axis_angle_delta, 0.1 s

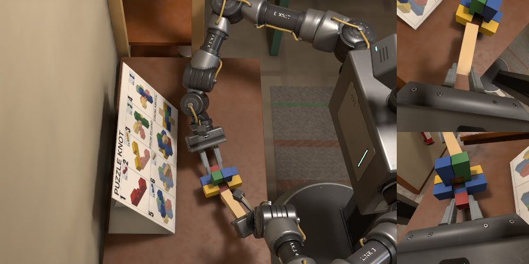R 486 -65 864, -18 82 -55, 98 21 1, 27. L 435 127 919, 16 -38 -91, -93 -37 -1, 26. Base. Camera 657 687 2440, -8 -49 -87, -99 14 1

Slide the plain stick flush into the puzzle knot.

right position: 0.0 0.1 -0.3; rotation: -0.08 0.40 0.91 0.1; gripper: 0.0
left position: 0.1 -0.5 -0.3; rotation: -0.26 -0.94 -0.24 0.1; gripper: 0.0
base: 0.0 0.0 0.0
